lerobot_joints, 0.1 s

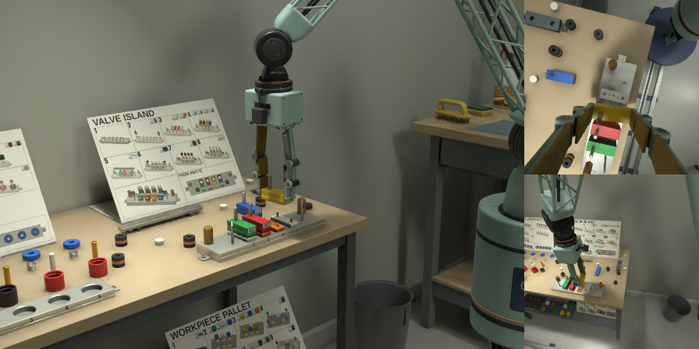R joints 73 26 111 0 44 138, 229 -642 125, -1 1 -100, 51 86 0, 75. Torso joints 21. Base. Camera 1758 -305 621, -93 -23 -28, -23 97 -2
{"j1.pos": 72.7, "j2.pos": 25.5, "j3.pos": 111.4, "j4.pos": -0.4, "j5.pos": 43.6, "j6.pos": 138.2, "grip.pos": 42, "t1.pos": 21.1, "forward.pos": 0.0, "left.pos": 0.0, "turn_left.pos": 0.0}

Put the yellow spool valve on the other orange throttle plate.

{"j1.pos": 72.0, "j2.pos": 27.7, "j3.pos": 111.1, "j4.pos": -0.5, "j5.pos": 41.3, "j6.pos": 144.1, "grip.pos": 37, "t1.pos": 21.1, "forward.pos": 0.0, "left.pos": 0.0, "turn_left.pos": 0.0}
